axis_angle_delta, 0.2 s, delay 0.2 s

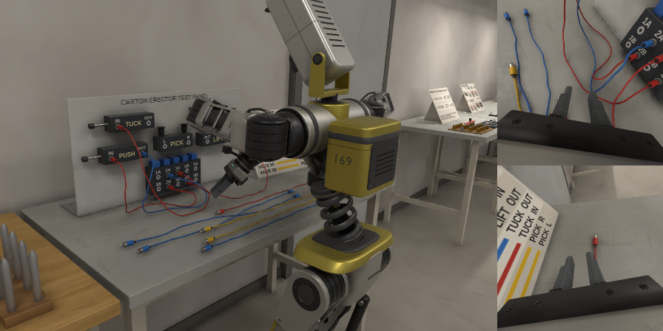R 440 -565 90, 17 -69 -71, -97 -24 0, 24. L 446 25 67, 40 59 -70, 83 -56 0, 31. Base. Camera -539 887 526, 67 -69 -27, -72 -70 2

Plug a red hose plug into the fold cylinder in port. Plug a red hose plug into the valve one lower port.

right position: -2.3 -6.9 -3.5; rotation: 0.02 0.02 -1.00 13.9
left position: -2.8 -0.1 -1.5; rotation: -0.01 -0.01 1.00 10.1
base: 0.0 0.0 0.0
